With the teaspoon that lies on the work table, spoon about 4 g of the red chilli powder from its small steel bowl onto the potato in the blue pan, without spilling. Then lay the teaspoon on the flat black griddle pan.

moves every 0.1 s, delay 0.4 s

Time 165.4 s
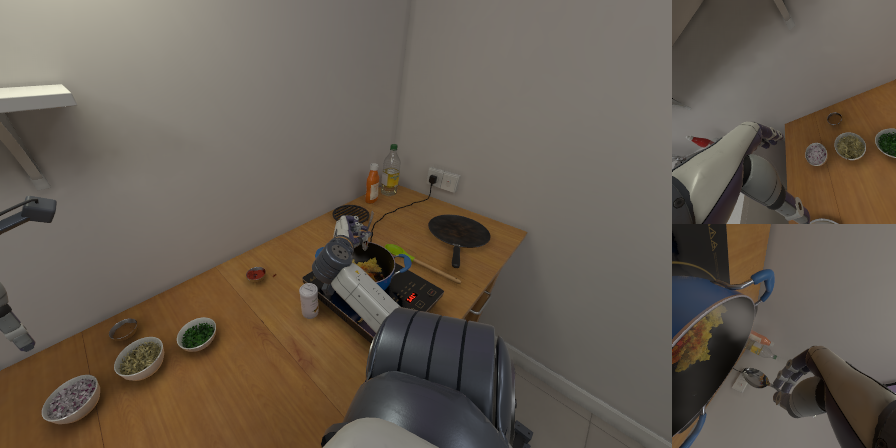C533 R521615412580522555444497583002t515539625i524555625m506555625r489543557l478541552e552631313 L382585312500600500589500454096t515512623i521394624m504394625r487393622l472396602e394566222 E437533

hold
hold
hold
hold
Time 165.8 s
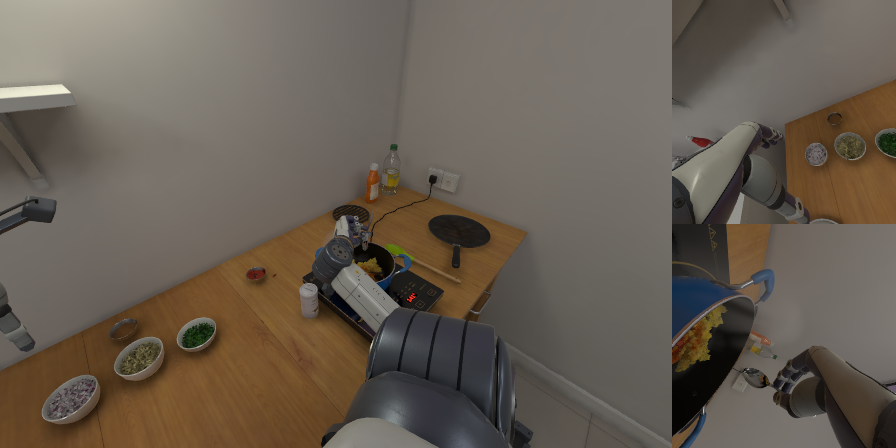C533 R521615412580522555444497583002t515539625i524555625m506555625r489543557l478541552e552631313 L382585312500600500589500454096t515512623i521394624m504394625r487393622l472396602e394566222 E437533

hold
hold
hold
hold
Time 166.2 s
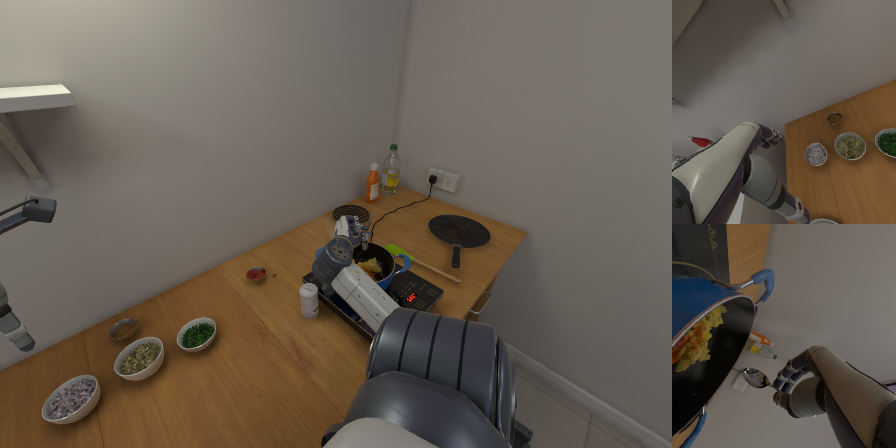C533 R521615412580522555444497583002t515539625i524555625m506555625r489543557l478541552e552631313 L382585312500600500589500454096t515512623i521394624m504394625r487393622l472396602e394566222 E437533

hold
hold
hold
hold
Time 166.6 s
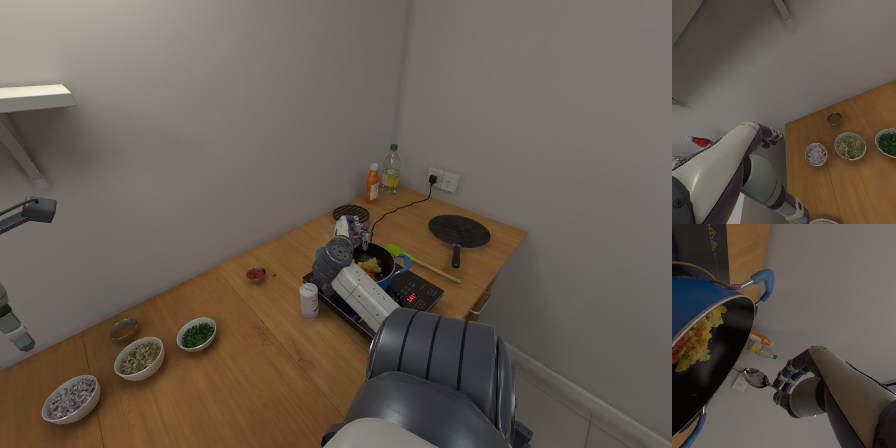C533 R521615412580522555444497583002t515539625i524555625m506555625r489543557l478541552e552631313 L382585312500600500589500454096t515512623i521394624m504394625r487393622l472396602e394566222 E437533

hold
hold
hold
R491498502499500501500
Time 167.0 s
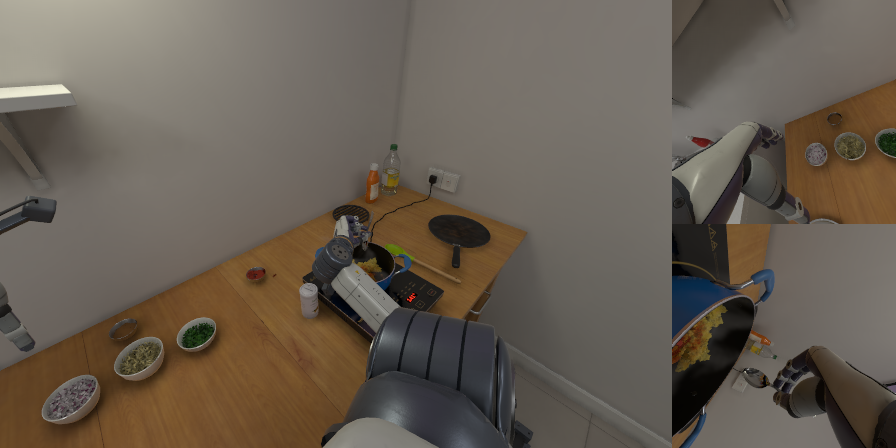C533 R521615412580522555444497583002t515539625i524555625m506555625r489543557l478541552e552631313 L382585312500600500589500454096t515512623i521394624m504394625r487393622l472396602e394566222 E437533

R480496504498500503500
R468493508497500506500
R459492511495500509500
R453492512495500510500
